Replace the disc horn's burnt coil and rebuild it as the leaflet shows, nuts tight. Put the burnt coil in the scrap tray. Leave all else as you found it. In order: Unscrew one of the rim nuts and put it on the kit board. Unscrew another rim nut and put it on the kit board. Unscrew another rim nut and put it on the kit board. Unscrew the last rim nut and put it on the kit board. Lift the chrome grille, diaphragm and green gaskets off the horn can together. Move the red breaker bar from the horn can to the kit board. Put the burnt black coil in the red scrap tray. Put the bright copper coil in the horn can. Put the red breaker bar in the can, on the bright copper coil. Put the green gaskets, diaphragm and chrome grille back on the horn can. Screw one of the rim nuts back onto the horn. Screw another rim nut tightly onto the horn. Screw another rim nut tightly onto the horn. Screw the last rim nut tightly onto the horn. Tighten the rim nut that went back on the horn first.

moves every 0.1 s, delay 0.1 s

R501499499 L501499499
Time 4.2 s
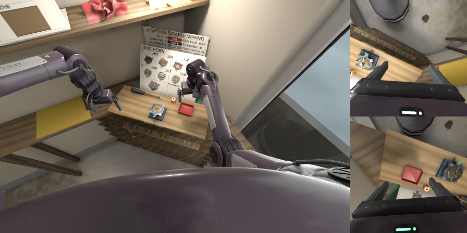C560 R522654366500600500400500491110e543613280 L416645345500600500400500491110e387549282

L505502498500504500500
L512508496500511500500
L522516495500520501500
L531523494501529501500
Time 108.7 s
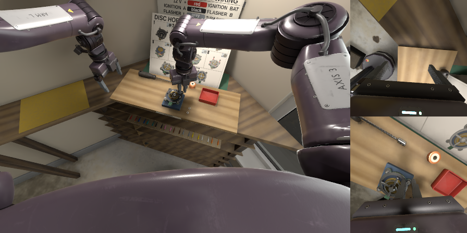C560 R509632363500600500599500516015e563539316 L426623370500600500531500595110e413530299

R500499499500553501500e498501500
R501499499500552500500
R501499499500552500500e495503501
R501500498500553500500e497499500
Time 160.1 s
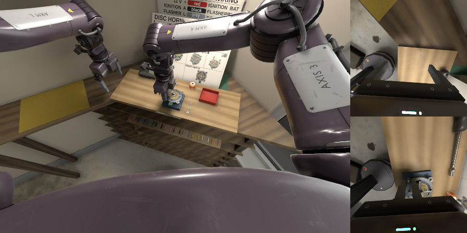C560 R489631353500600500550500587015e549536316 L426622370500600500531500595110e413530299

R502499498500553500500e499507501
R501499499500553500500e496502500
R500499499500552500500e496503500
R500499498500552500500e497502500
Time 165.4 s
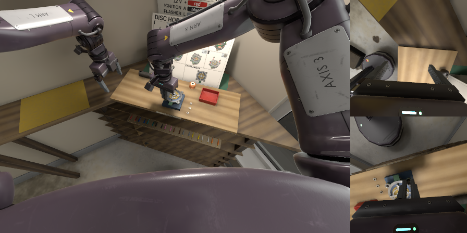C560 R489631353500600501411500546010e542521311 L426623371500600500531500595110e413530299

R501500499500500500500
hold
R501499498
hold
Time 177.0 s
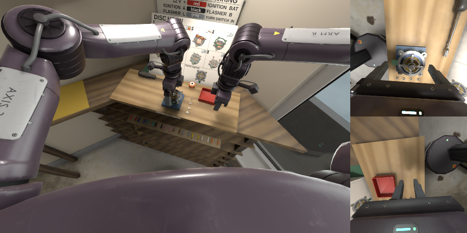C560 R546626337500600501468500405026e604532297 L497631356500600500533500595110e445537307

L499509499
L499505499
hold
hold
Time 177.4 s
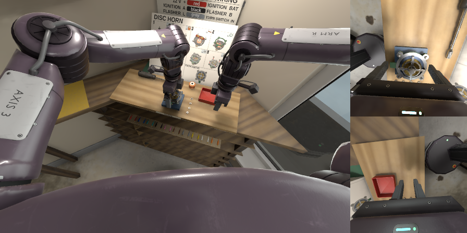C560 R546626337500600501468500405026e604532297 L497634356500600500533500594110e446539307

L499499498500500500495
hold
hold
hold
L499499499500500500495
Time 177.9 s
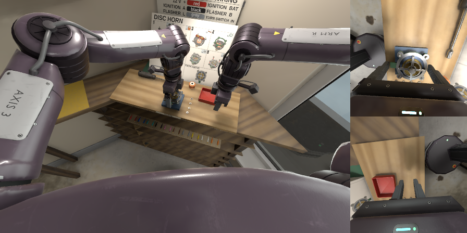C560 R546626337500600501468500405026e604532297 L497634356500600500533500594105e446539307

hold
L499499498500500500495
hold
L499499499500500500495
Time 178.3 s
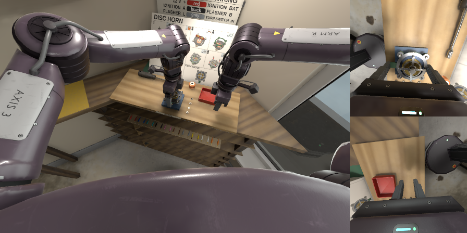C560 R546626337500600501468500405026e604532297 L497634356500600500533500594099e446539307

hold
hold
L499496498
L499493498
L498490499
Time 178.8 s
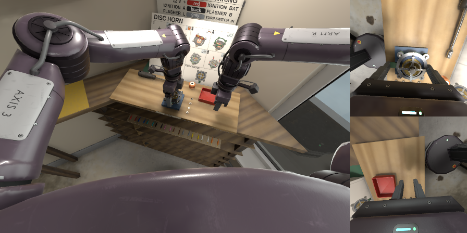C560 R546626337500600501468500405026e604532297 L497634356500600500533500594098e446539307

L499490499
L499490498
L499491498
hold
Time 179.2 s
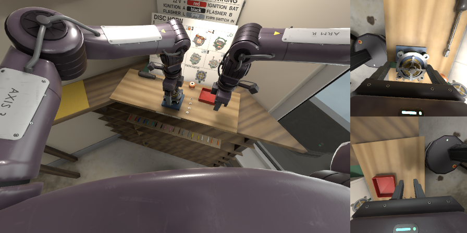C560 R546626337500600501468500405026e604532297 L497629356500600500533500594098e445536307

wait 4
L499498498
hold
hold
L499499499
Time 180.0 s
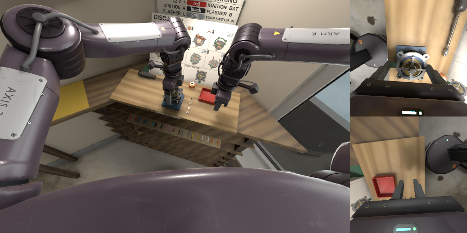C560 R546626337500600501468500405026e604532297 L497629356500600500533500594098e445536307

R499498499 L498496499
R498495499 L497489499
R491493502 L492485500
R480495507 L481489502
R468497512 L468494504e481493498
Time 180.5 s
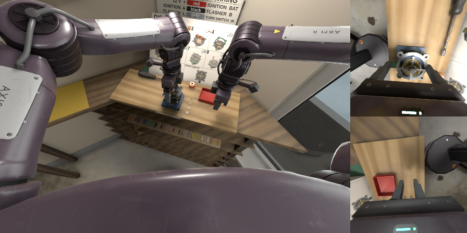C560 R543624338499600501468501405026e600531300 L495625357500600500533500594098e442534307

R458499517 L455498508
R453499519500501500500e454499526 L449499509
R452499519e452499523 L447499508
R453498519e452501519 L448498508
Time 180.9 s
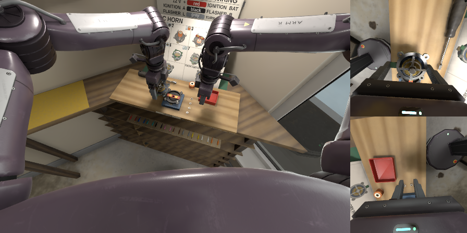C560 R526624346500600500468500405026e583530310 L476624360500600500533500594098e429531304

R454499518500501500500 L449498509
R458499517 L449498509
R463499515 L448499509
R471499512 L448499509
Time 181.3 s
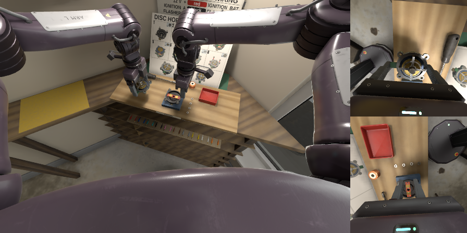C560 R506624354500600499467499406026e563532315 L453624365500600500533500594098e419531301

R479501508 L450499508
R488503504 L456498507
R496505502 L465498505
R501506500 L474498504e501500500
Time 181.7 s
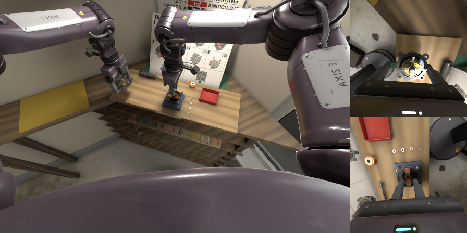C560 R498625358500600500467500406026e556534316 L433624369500600500533500594098e413532299

L483499502
L491498501
L496498499
hold
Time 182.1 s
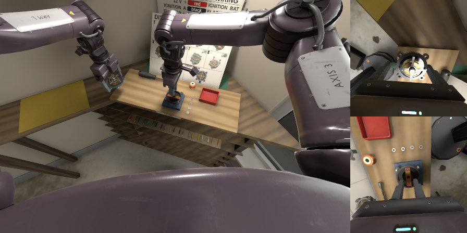C560 R498626358500600500467500406026e556534316 L425624371500600500533500594098e413531299

L501499498
hold
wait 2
R503500498 L503498498
L504498498
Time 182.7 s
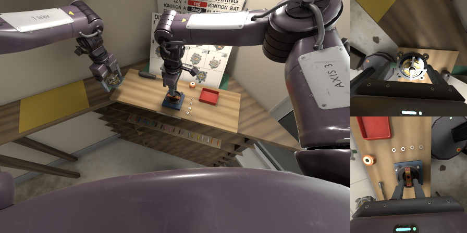C560 R498626358500600500467500406026e557534316 L426624371500600500533500594098e413531299

hold
hold
L501499498
hold
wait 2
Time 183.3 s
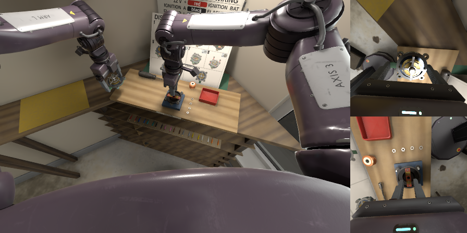C560 R499626358500600500467500406026e557534316 L426624370500600500533500594098e413531299

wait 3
R502504499
R502510499
R502514499
R501514499
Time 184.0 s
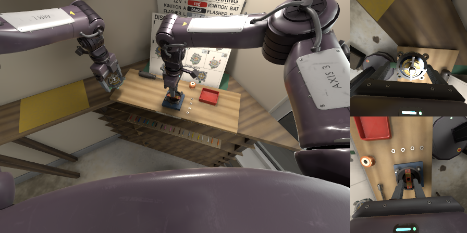C560 R499630358500600500467500406026e557537316 L426624370500600500533500594098e413531299

R501512499
R501509499501500500500
R501504498
R501501498
